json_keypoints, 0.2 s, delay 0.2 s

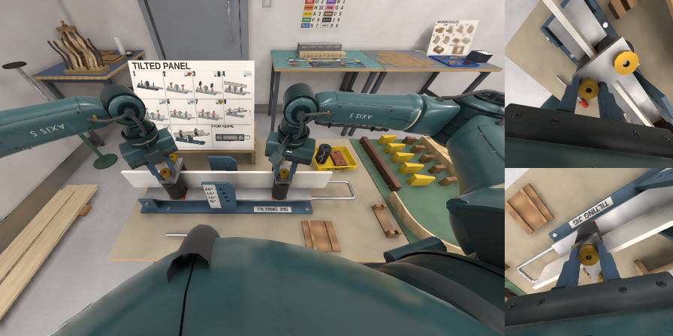R 379 -187 178, 1 -1 -100, 53 85 0, 29. L 468 142 177, 1 0 -100, 37 -93 0, 29. Base. Head -15 49. Camera 105 -20 549, 64 -17 -75, -26 -97 0
{"right": {"points": [377.5, -186.1, 297.9, 365.6, -207.4, 177.9, 391.5, -165.9, 177.9]}, "left": {"points": [466.2, 142.0, 297.0, 476.7, 119.4, 177.1, 458.5, 164.9, 176.9]}, "base": [0.0, 0.0, 0.000], "head": [-0.260, 0.851]}

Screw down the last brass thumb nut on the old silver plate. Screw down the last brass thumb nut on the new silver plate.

{"right": {"points": [377.6, -185.8, 297.9, 367.4, -201.6, 177.9, 389.9, -171.4, 177.9]}, "left": {"points": [466.0, 142.1, 297.0, 473.1, 123.8, 177.1, 461.8, 160.3, 176.9]}, "base": [0.1, 0.1, 0.000]}
